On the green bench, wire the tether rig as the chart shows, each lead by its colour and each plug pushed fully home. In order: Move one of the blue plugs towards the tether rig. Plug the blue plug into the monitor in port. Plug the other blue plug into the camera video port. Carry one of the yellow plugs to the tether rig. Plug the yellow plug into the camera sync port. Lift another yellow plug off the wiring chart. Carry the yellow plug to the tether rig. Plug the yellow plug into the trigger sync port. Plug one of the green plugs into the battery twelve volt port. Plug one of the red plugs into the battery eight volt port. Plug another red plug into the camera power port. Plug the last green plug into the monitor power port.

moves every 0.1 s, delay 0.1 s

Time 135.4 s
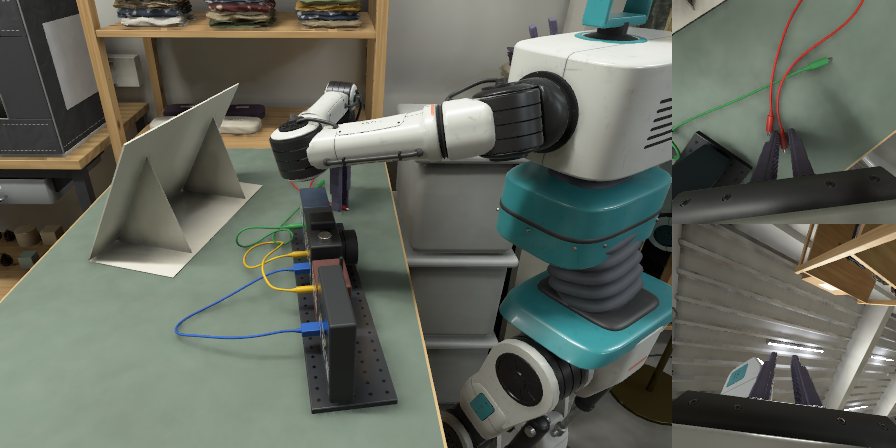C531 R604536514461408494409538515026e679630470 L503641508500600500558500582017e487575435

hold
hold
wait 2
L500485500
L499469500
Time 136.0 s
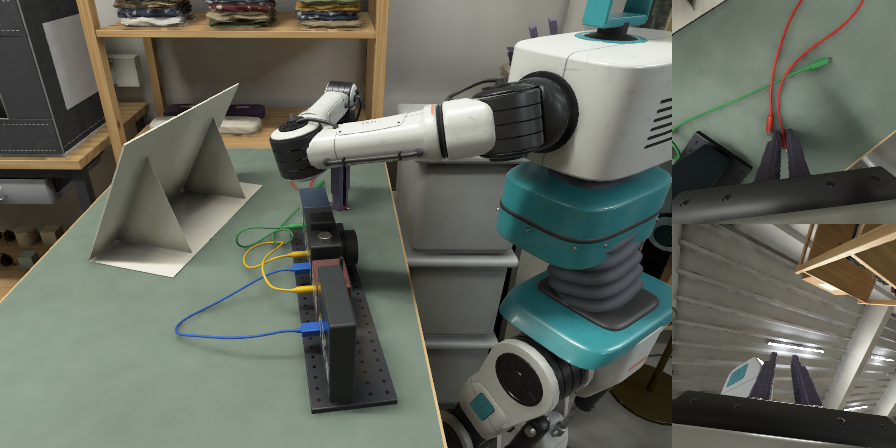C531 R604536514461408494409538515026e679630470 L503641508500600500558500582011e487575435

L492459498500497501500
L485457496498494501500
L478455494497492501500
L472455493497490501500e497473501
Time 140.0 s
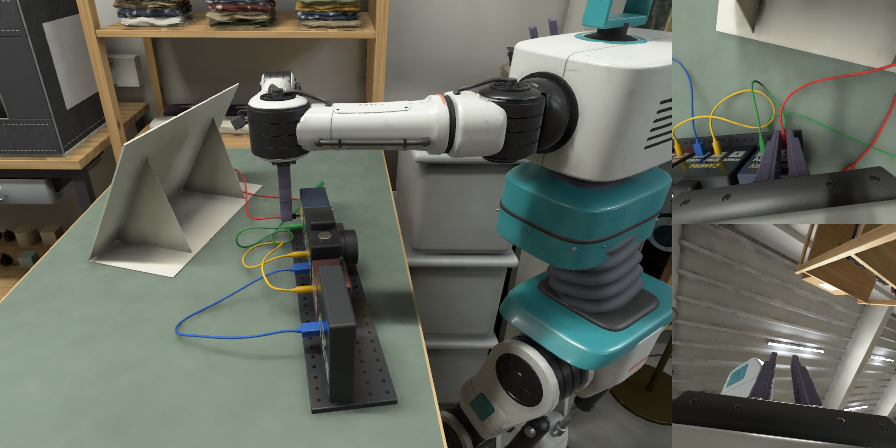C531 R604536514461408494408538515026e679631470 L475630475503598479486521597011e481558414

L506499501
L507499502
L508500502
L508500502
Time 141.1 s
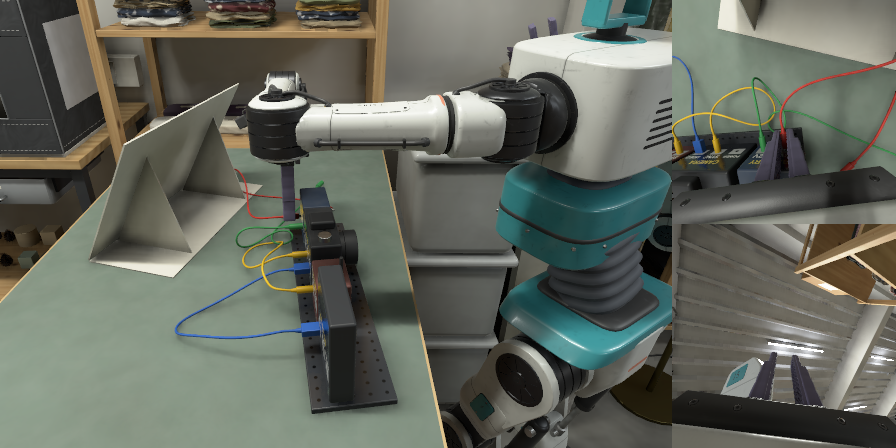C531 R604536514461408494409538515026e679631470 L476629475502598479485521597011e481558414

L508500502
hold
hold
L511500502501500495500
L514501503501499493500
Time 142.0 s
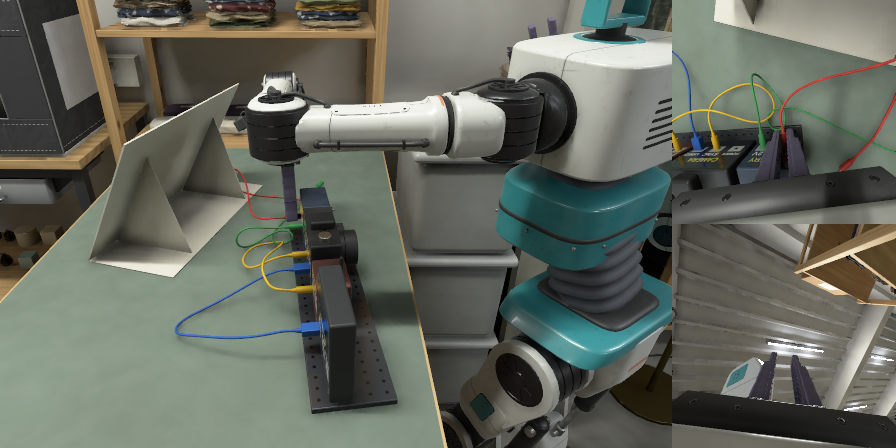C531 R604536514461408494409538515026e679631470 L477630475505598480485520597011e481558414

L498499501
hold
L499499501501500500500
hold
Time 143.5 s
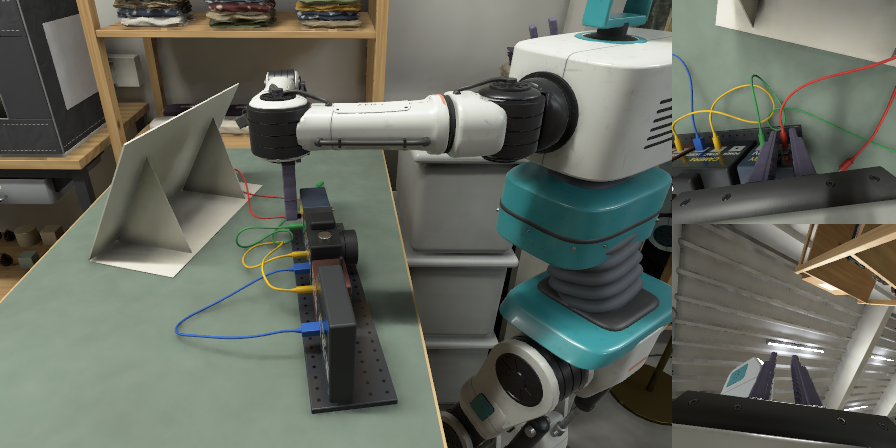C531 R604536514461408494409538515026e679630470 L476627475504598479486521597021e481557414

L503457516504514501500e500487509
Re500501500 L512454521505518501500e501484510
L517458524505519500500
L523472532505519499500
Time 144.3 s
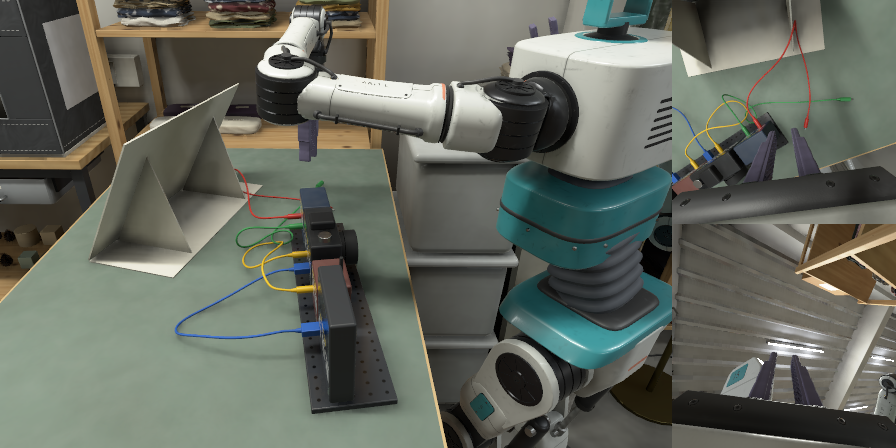C531 R605536514461408494408537515026e679630470 L487605496497600492533508594028e483549428

L515547520505517498500
L510546514504513499500
L506540508503508499500
L503524503
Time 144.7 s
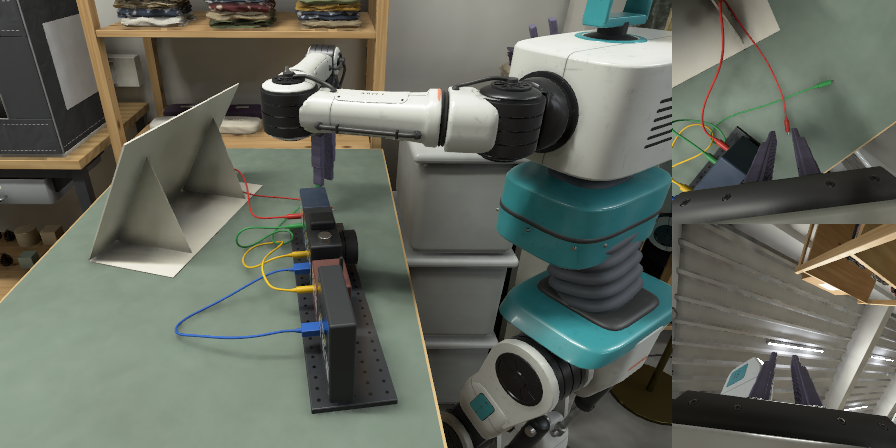C531 R604536514461408494409538515026e679630470 L494624505499600498555502583028e483557432

hold
L500500500
hold
hold
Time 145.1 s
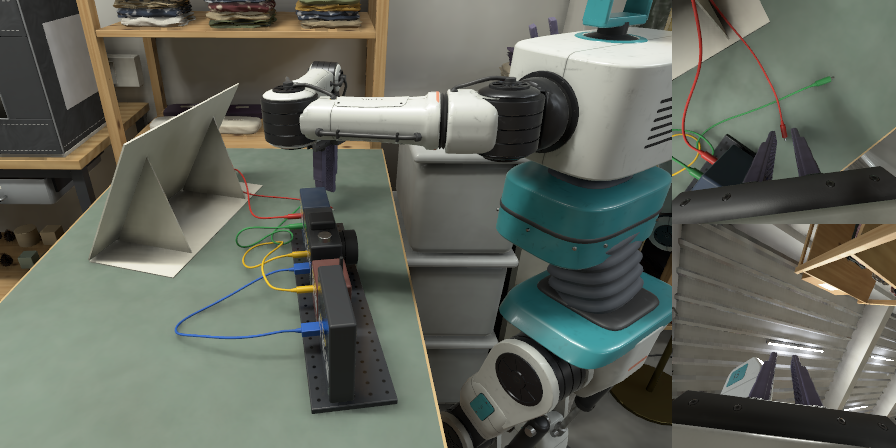C531 R604536514461408494409538515026e679630470 L495630506500600500558500582028e484560432

hold
L500514500500498500500
L499527500500495500500e501507502
L499526500
L500517501
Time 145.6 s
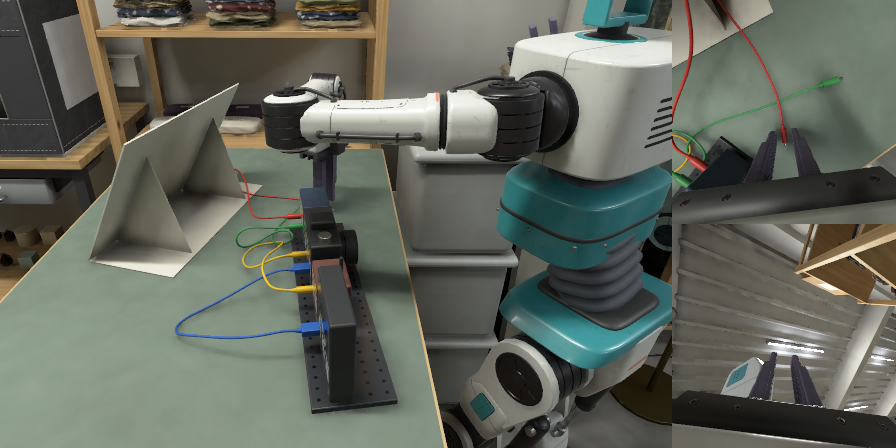C531 R604536514461408494409538515026e679630470 L494637506500600500554500584028e484562432

L501509500
hold
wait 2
L499500500500500500472
hold
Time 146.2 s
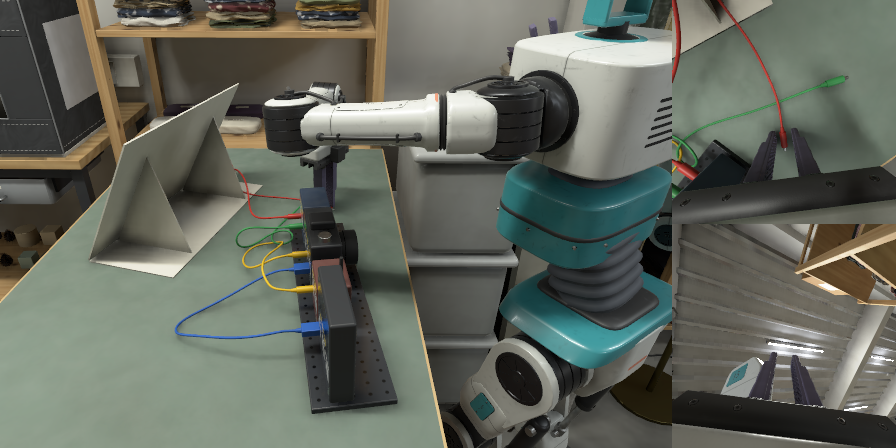C531 R604536514461408494409538515026e679630470 L494641506500600500554500584028e484563433

hold
hold
hold
hold
hold
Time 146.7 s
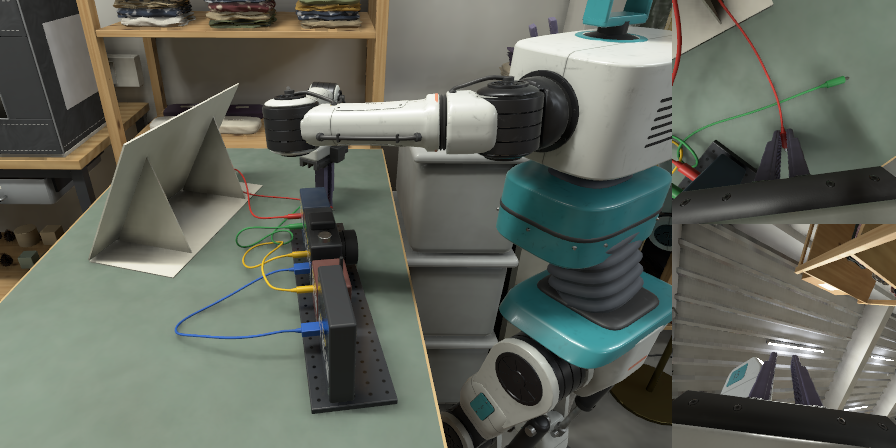C531 R604536514461408494409538515026e679630470 L494641506500600500554500584011e484563433

hold
L500485500
L498470500
L489463497498497500500
L478465493496494501500
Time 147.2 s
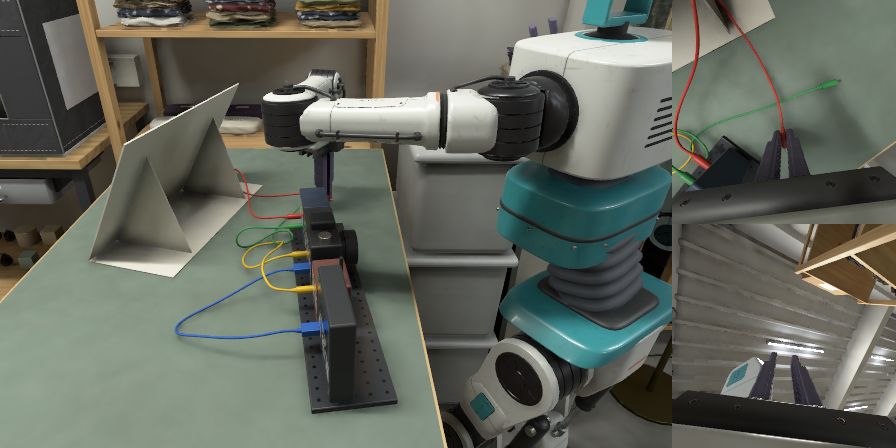C531 R604536514461408494408538515026e679630470 L493632506500600500554500584011e484561432

L466467491496492502500
L458471489495490503500
L452479487494489503500
L450487485494489503500
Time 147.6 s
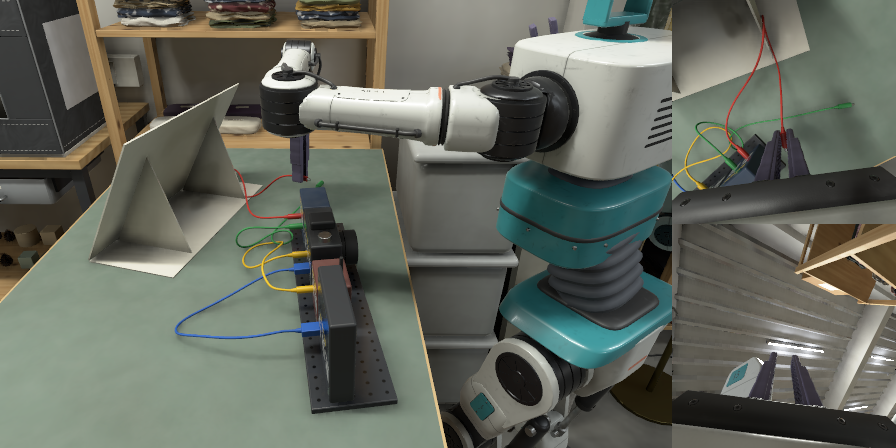C531 R604536514461408494408538515026e679630470 L478618502498600493542507591011e483555432

L453495479493489503500
L460498471493488504500
L480500460493488503500
L501500450493489502500
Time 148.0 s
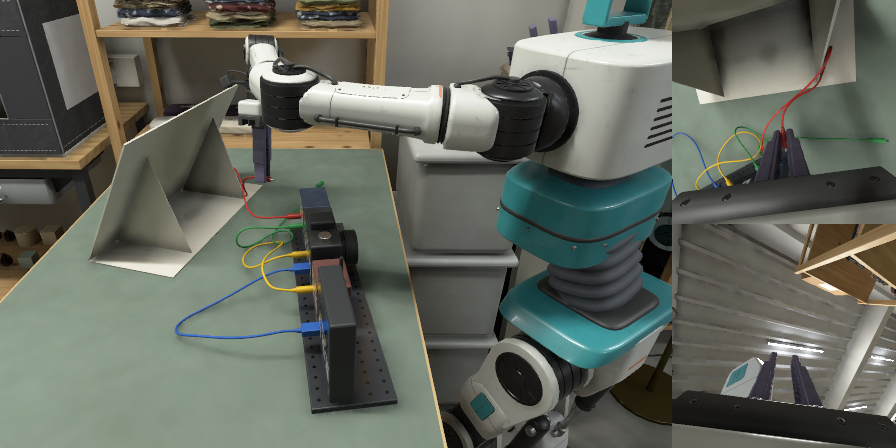C531 R604536514461408494409538515026e679630470 L459616491496598482524518595011e483553432

L513500446493490501500
L517500446493489500500
L519500447493489500500e500499460
L519501447493490500500e502500461
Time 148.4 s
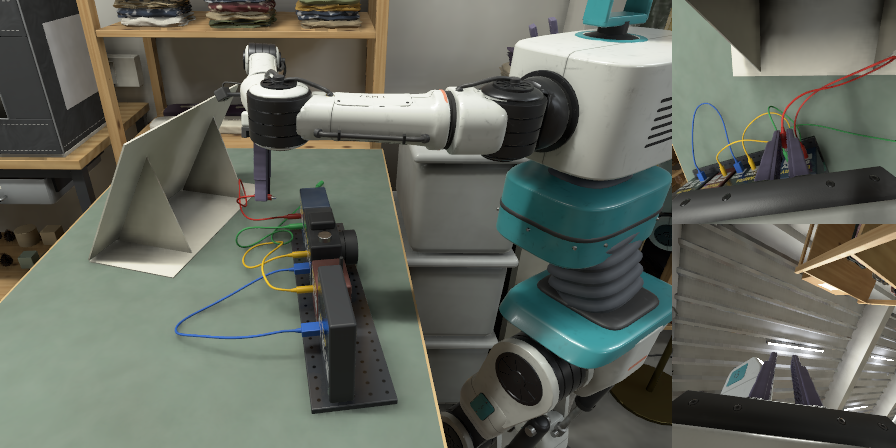C531 R604536514461408494409538515026e679630470 L464616468497596473508528596011e481554415

L518505447493490500500e505502461
L518510448493489499500
L518514450493489498500
L517517454494490499500
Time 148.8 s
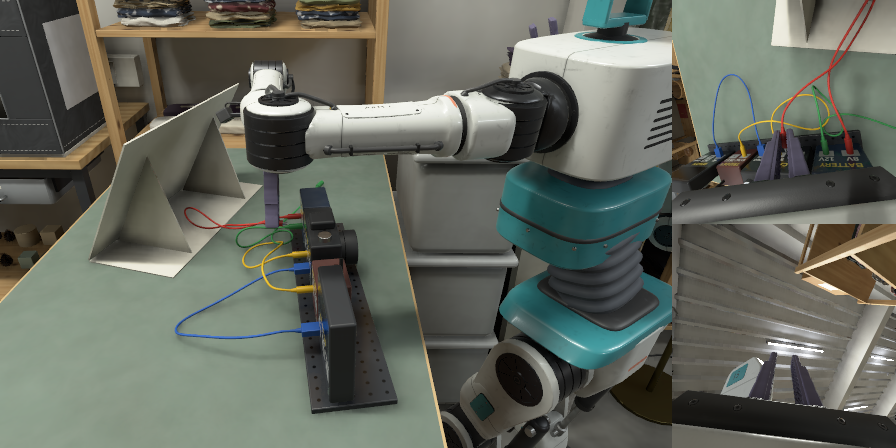C531 R604536514461408494409538515026e679630470 L472619445502593464493536593011e483554398

L511512471496494499500
hold
hold
hold
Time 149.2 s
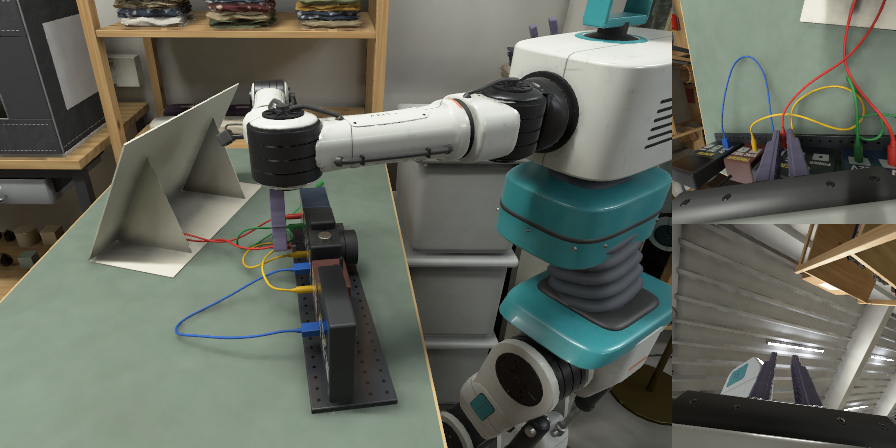C531 R604536514461408494409538515026e679630470 L476623435506591459487541590011e486556388

hold
L500502505
L501504509
L502505511
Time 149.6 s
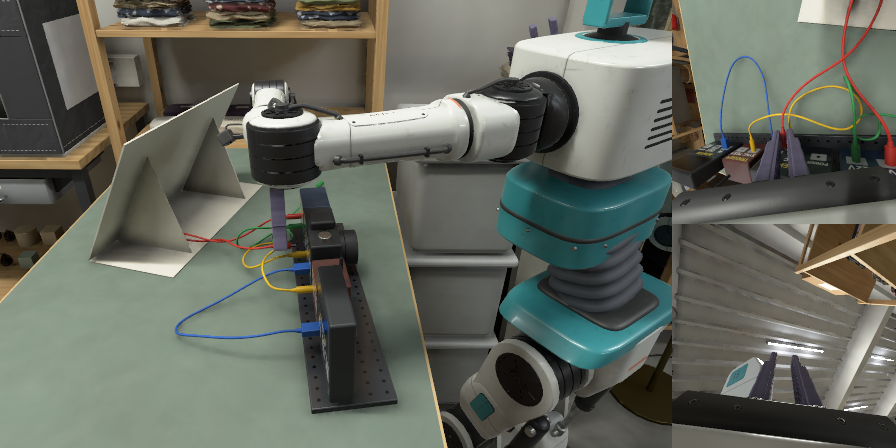C531 R604536514461408494408538515026e679630470 L476623436506591459487541590011e485556389

L502505511
L502505511
L502505511
L502505511
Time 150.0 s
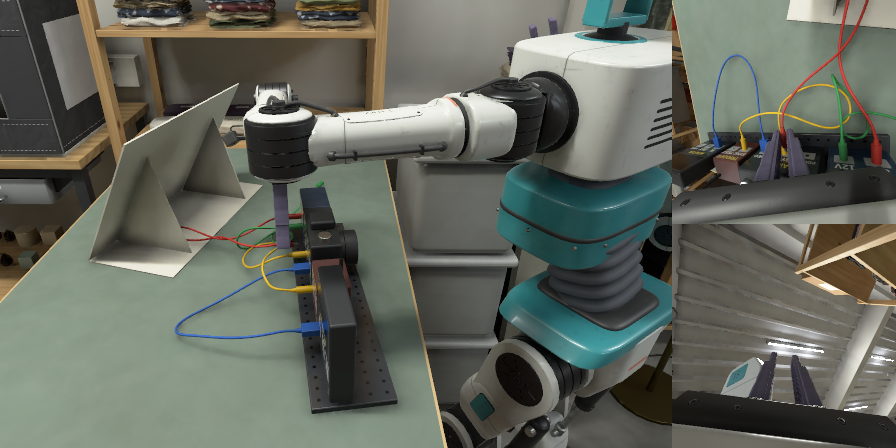C531 R604536514461408494409538515026e679630470 L477626441506591459487541590011e484556394

L503505511
L502505511
L502505511
L502505511
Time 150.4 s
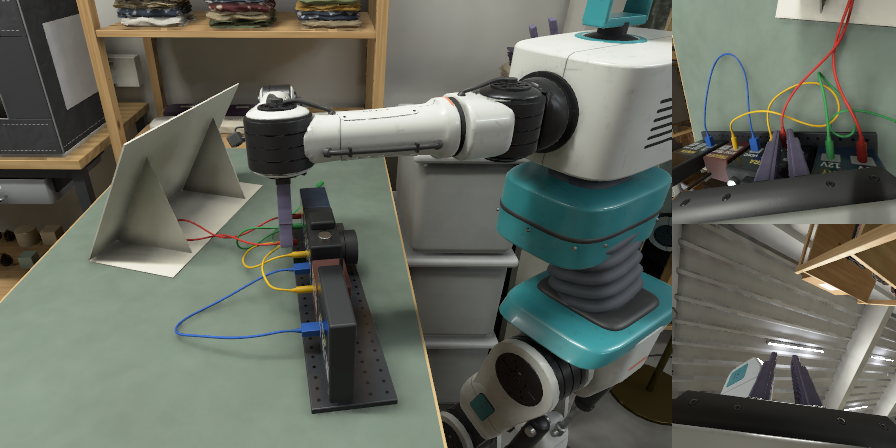C531 R604536514461408494409538515026e679630470 L478628446506591459487541590011e483557399

L502505510
L501503506
hold
L500500500
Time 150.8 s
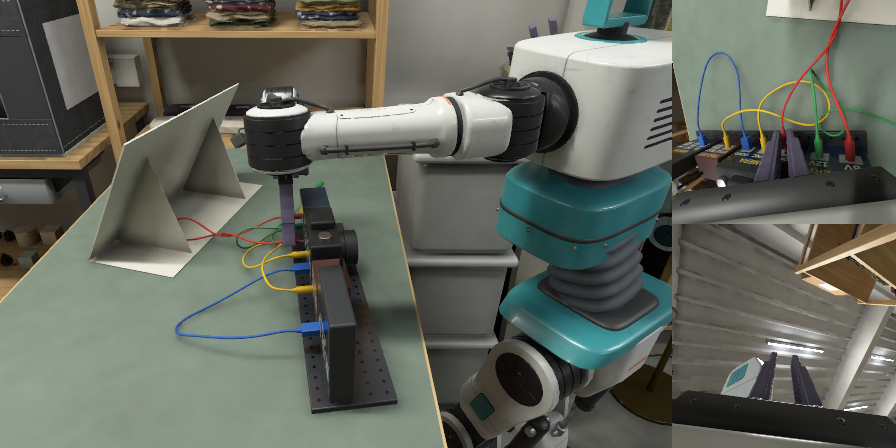C531 R604536514461408494408538515026e679630470 L478630449506591459487541590011e482558403

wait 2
L503500501
L506500501
L507499501
L508500502
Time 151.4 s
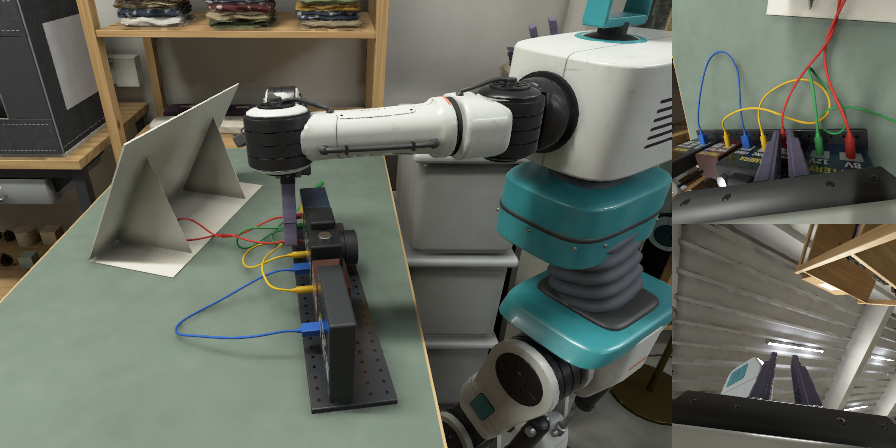C531 R604536514461408494409538515026e679630470 L479629449505591459487541590011e482558403

L507500502
hold
hold
L507501502501499498500
L510501502501498496500
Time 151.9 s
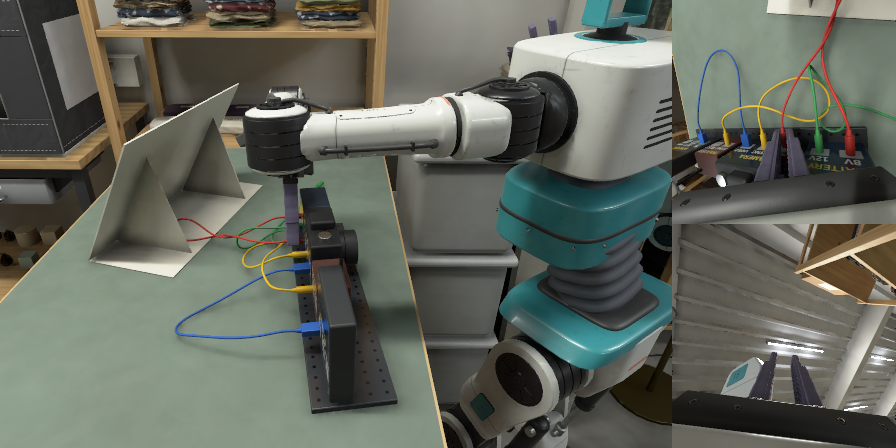C531 R604536514461408494409538515026e679630470 L480629449505591459487541590011e482558403

L511501502501498495500
L511501502501498496500
hold
L508500502
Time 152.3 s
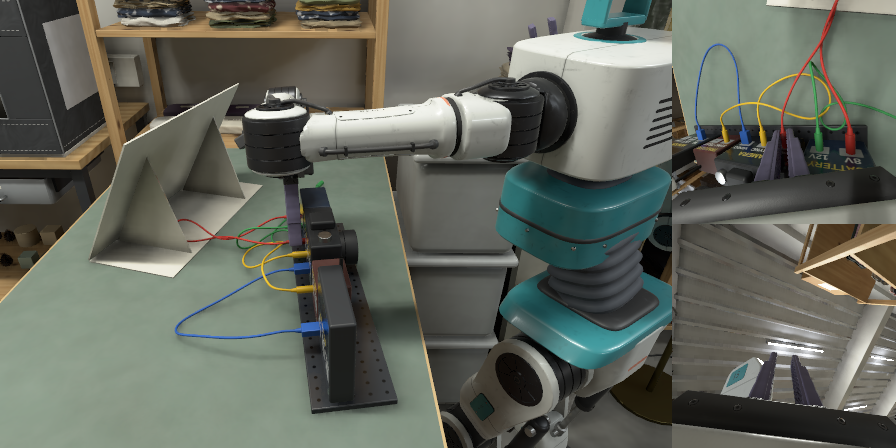C531 R604536514461408494409538515026e679630470 L481630449508591460486541590011e482558402

L503500502500501499500
L498499501500502502500
L497499501
hold
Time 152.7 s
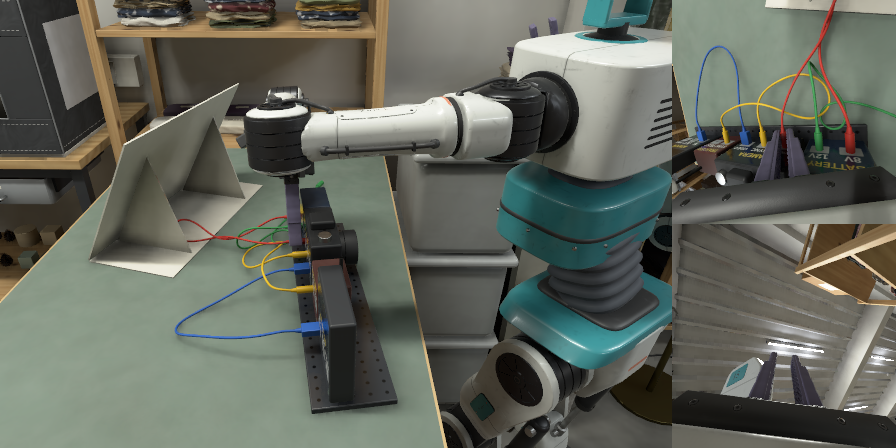C531 R605536514461408494408538515026e679630470 L481629450506591460487541590011e482558403

hold
L499499501500500501500
L500499501500500501510
hold
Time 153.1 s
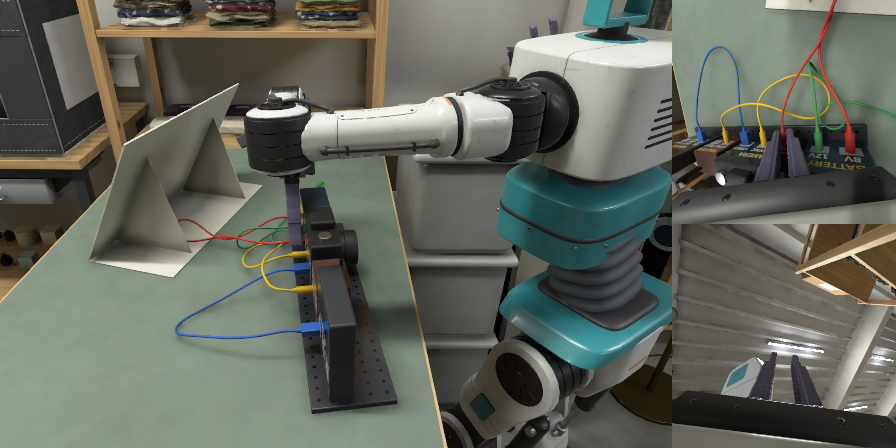C531 R605536514461408494409538515026e679630470 L481629450506591459487541590011e482558403

L500500501
hold
hold
hold
L491489503e499494503
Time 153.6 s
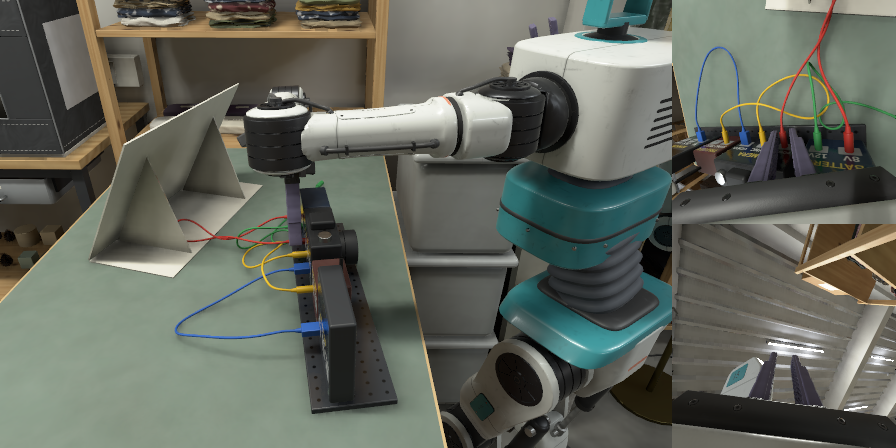C531 R604536514461408494409538515026e679630470 L481629450506591460487541590021e482558403

L483479508500502500507e499492506
L485473515502510502500e499492509
L491472519504519505500e499491509
L496470523505524506500e500488506
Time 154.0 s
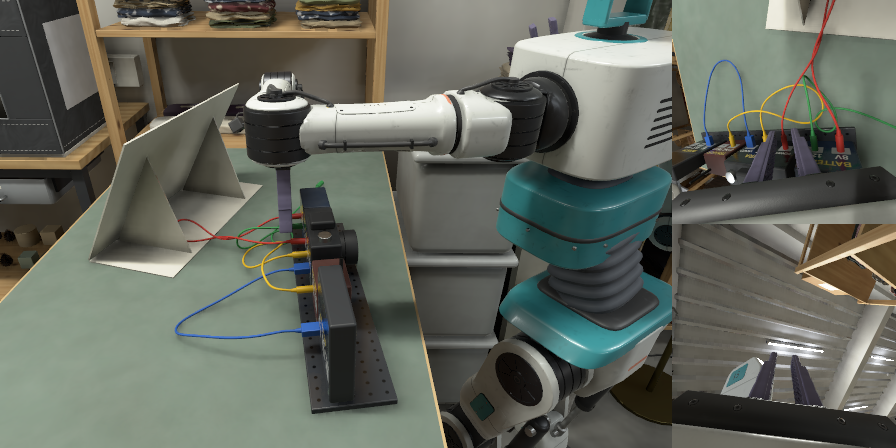C531 R604536514461408494409538515026e679630470 L476622453502592461492539592028e482555405

Re500501500 L499471525506526506500
L500472527506527506500
L500475529506527506500
L501480532506526505500
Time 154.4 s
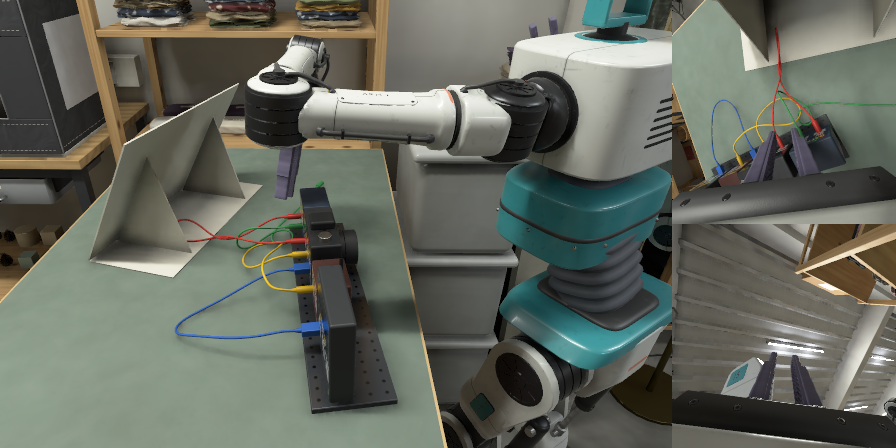C531 R604536514461408494408538515026e679630470 L475609464480594473525532591028e482549408

L502484535507526503500
L503489538508526502500
L504494541509526501500
L505497543510526500500
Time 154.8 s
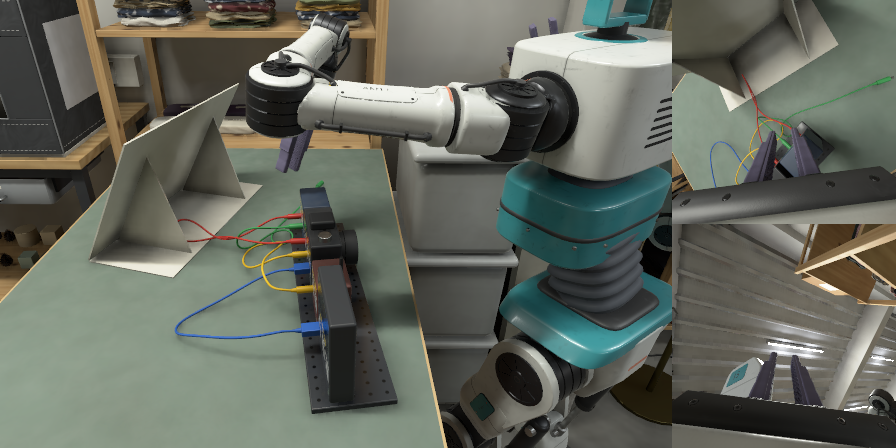C531 R604536514461408494408538515026e679630470 L476602479468594493558525578028e482547411

L506499544510526500500
L507500544510527501500
L507501544510527501500
L507505541509526500500
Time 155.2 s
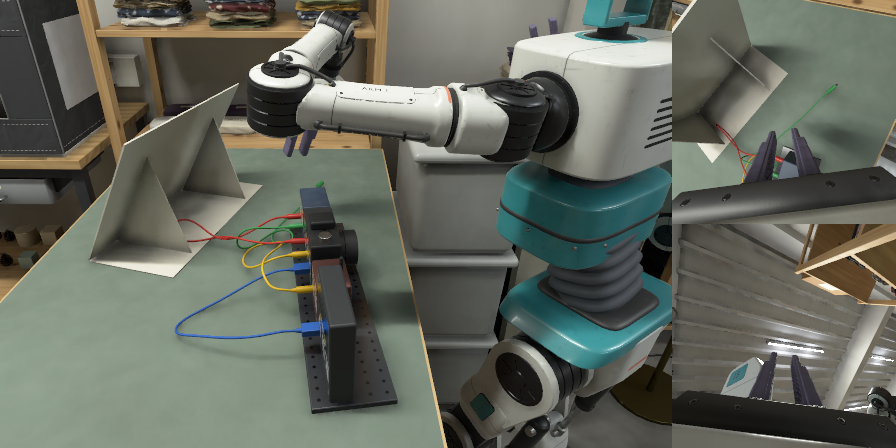C531 R604536514461408494408538515026e679630470 L479601499470593519584517551028e482548413

L507509539509526500500
L508515536509526498500
L509520533509526495500
L509526530508526493500
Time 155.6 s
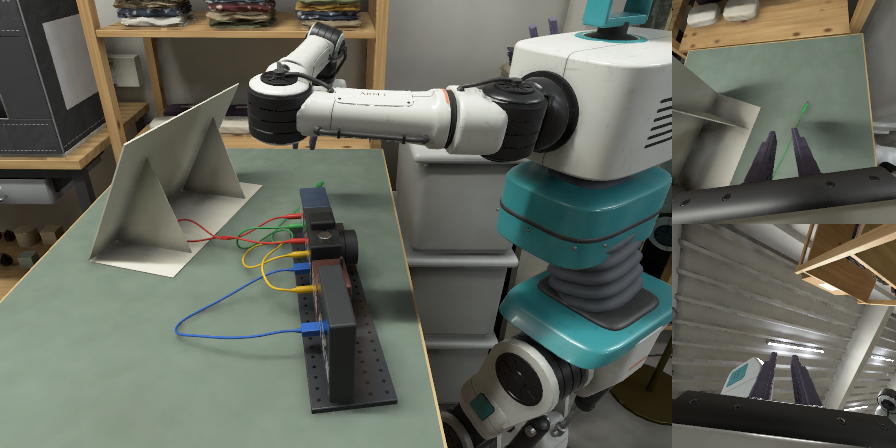C531 R604536514461408494409538515026e679630470 L482605516483590541598512516028e481552415

L509530528508526493500
L509532527508526494500
L509532525508525494500
L508532521506518496500
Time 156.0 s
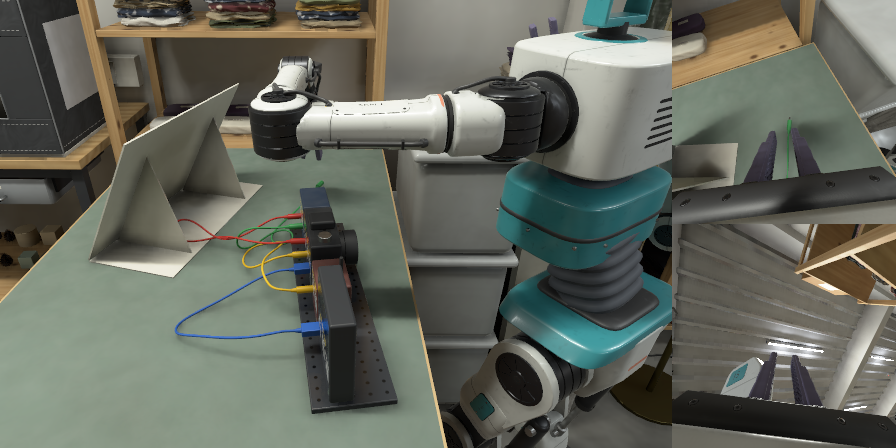C531 R604536514461408494409538515026e679630470 L486617529510585552597503477028e482560418

L506530517503509498500
L504519510501503499500
hold
hold
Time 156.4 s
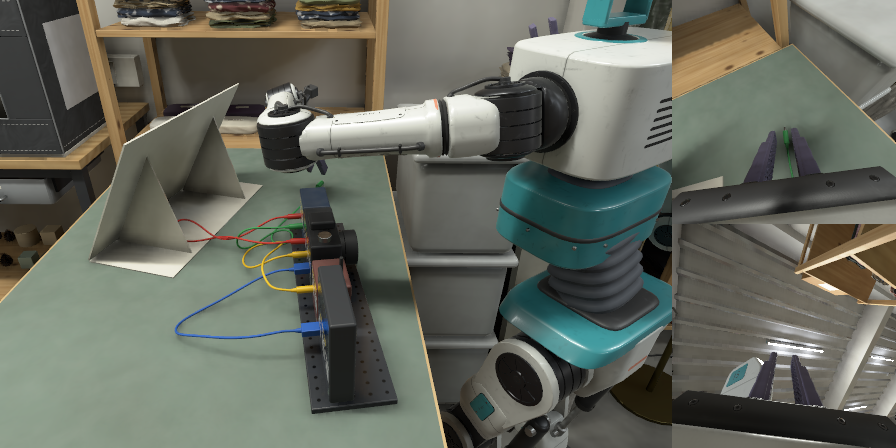C531 R604536514461408494409538515026e679630470 L489628536524581554592500460028e483567426

hold
hold
hold
L502514502
L503527504500499500500
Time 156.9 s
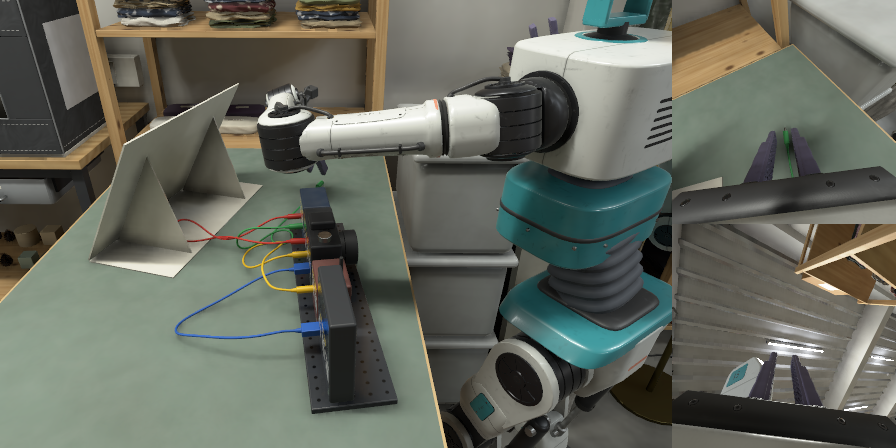C531 R604536514461408494409538515026e679630470 L489628536523581554592500460028e483567426

L502527503
L501517501
L500508500
hold
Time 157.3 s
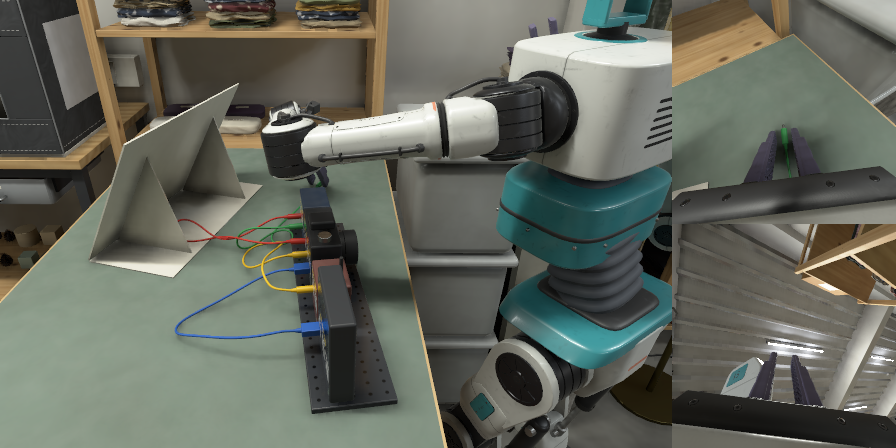C531 R604536514461408494409538515026e679630470 L490638537523581554592500461028e484571427

hold
L500500500500500500472
hold
hold
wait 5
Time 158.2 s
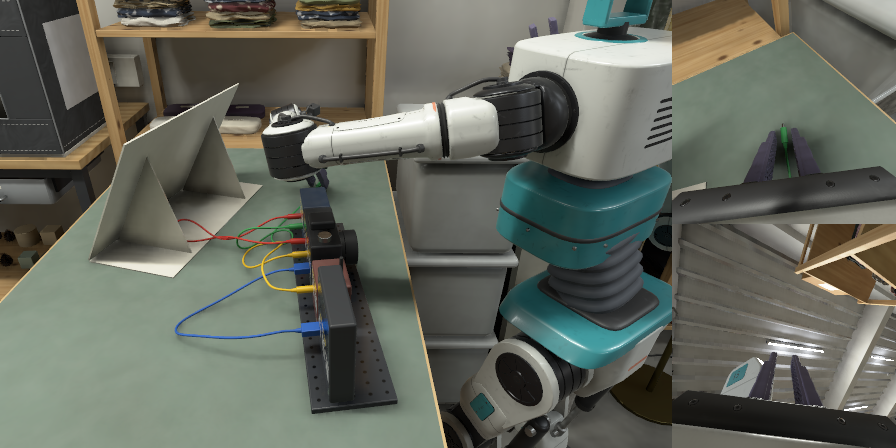C531 R604536514461408494409538515026e679630470 L490639537523581554592500461020e484572427

hold
hold
hold
hold
L500485500e498490498
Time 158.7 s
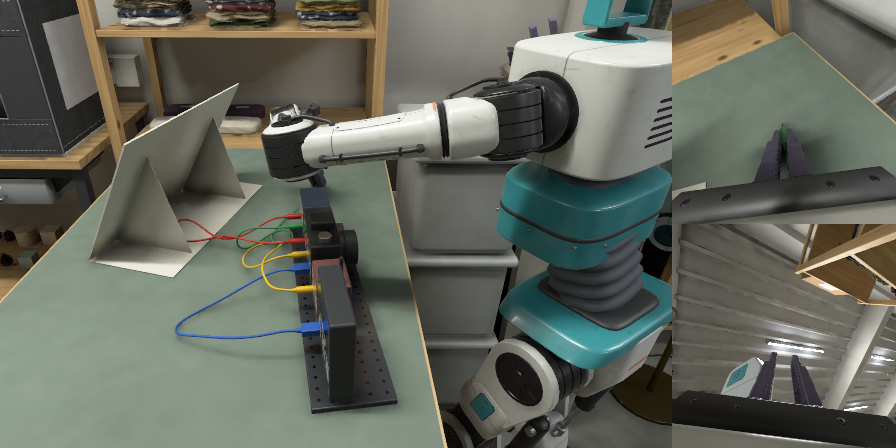C531 R604536514461408494409538515026e679630470 L490639537523581554592500461011e484572427

L499470498
L493465489498502501500
L488468479495505503500
L482470470493507504500
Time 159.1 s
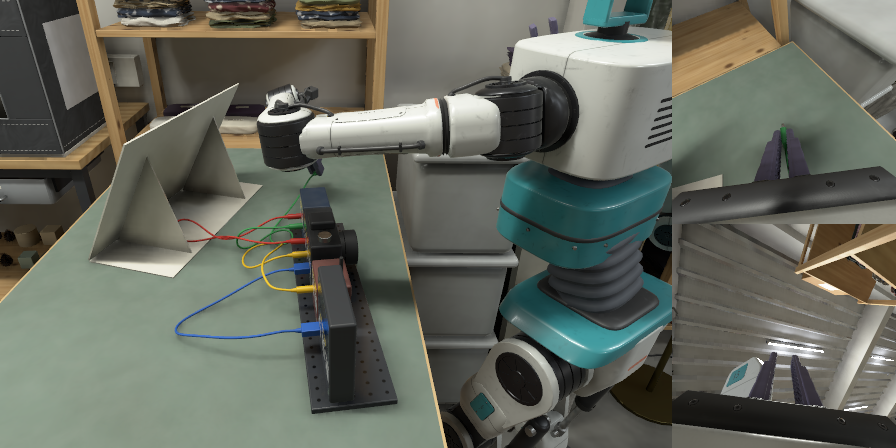C531 R605536514461408494408538515026e679630470 L488627534522582552591501459011e483566425

L478472463492508504500
L476473459491509504500
L476474458491509504500
L476477457491509505500
